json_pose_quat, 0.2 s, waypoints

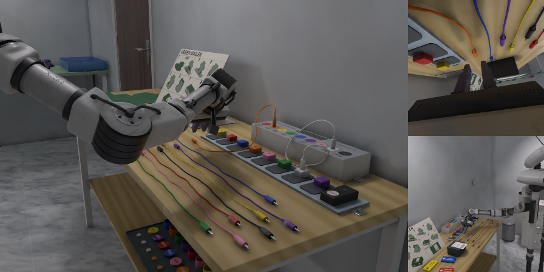R 745 273 65, -12 70 -71, -98 -18 -1, 22. Base. Camera 536 -773 368, 20 93 -30, 98 -21 0
{"arm": {"position": [0.745, 0.273, 0.065], "rotation": [0.248, -0.710, 0.591, 0.292], "gripper": 0.022}, "base": [0.000, 0.000, 0.000]}

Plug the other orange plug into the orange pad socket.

{"arm": {"position": [0.742, 0.294, 0.043], "rotation": [0.249, -0.708, 0.594, 0.292]}}
